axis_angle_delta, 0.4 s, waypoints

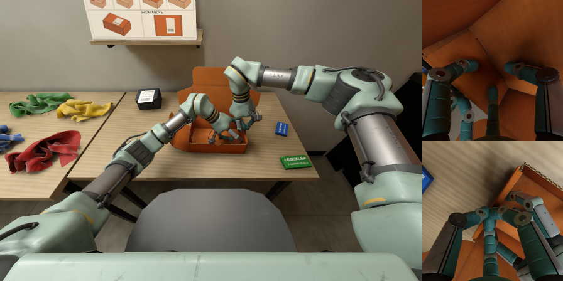R 530 -141 89, 0 -24 -97, 4 97 -24, 1, tips 0 -12 148, 6 -3 143, -7 -3 143. L 531 -116 33, -2 -69 -72, 3 72 -69, 49, tips 0 29 145, 29 -17 147, -31 -16 147. Base. Head 0 50. Camera 97 2 519, 64 0 -77, 0 -100 0

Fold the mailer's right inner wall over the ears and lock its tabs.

right position: 0.0 -0.2 -2.6; rotation: -0.98 -0.21 -0.02 0.2; gripper: 0.0; thumb: 0.0 1.1 -0.5; index: -0.6 0.2 -0.1; middle: 0.6 0.2 -0.1
left position: -0.2 -0.2 -1.4; rotation: -0.60 0.75 0.26 0.7; gripper: 7.5; thumb: 0.0 3.2 0.4; index: 0.0 -0.1 0.0; middle: -0.3 -0.6 0.1
base: 0.0 0.0 0.0
